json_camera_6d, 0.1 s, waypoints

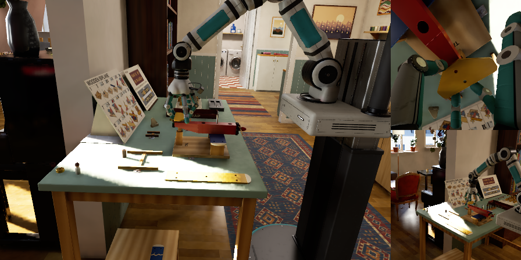R -62 -64 1104, -5 94 34, -100 -6 2, 55, tips 0 -36 147, 105 -34 136, 20 28 147, -21 30 147, -105 -34 135. Base. Camera 455, 4 -94 -34
{"arm": {"position": [-0.062, -0.064, 1.104], "rotation": [-0.034, 0.342, -0.939, -0.998, -0.055, 0.016], "gripper": 0.055, "thumb": [0.000, -0.036, 0.147], "index": [0.105, -0.034, 0.136], "middle": [0.020, 0.028, 0.147], "ring": [-0.021, 0.030, 0.147], "little": [-0.105, -0.034, 0.135]}, "base": [0.000, 0.000, 0.000]}

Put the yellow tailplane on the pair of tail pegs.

{"arm": {"position": [-0.062, -0.060, 1.106], "rotation": [-0.034, 0.347, -0.937, -0.998, -0.053, 0.017], "gripper": 0.040, "thumb": [0.000, -0.033, 0.146], "index": [0.109, -0.035, 0.133], "middle": [0.020, 0.026, 0.146], "ring": [-0.021, 0.029, 0.147], "little": [-0.105, -0.034, 0.135]}, "base": [0.000, 0.000, 0.000]}
